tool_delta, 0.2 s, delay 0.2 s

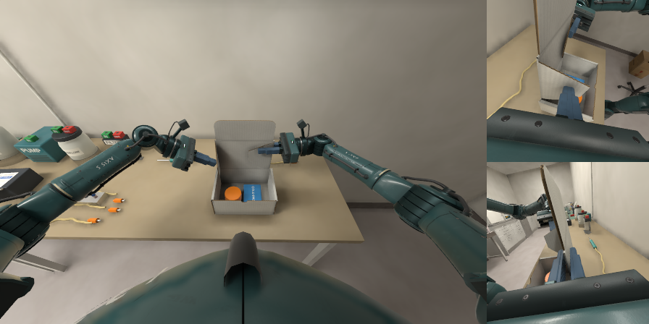R 63 374 444, -100 8 0, 0 -6 100, 10. L -106 393 394, 81 57 11, 13 0 -99, 0. Base. Head 0 45. Camera 588, 0 70 71, 100 0 0

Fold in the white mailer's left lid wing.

R494471500496500469497 L484522511500500500500 B500500500 E500500
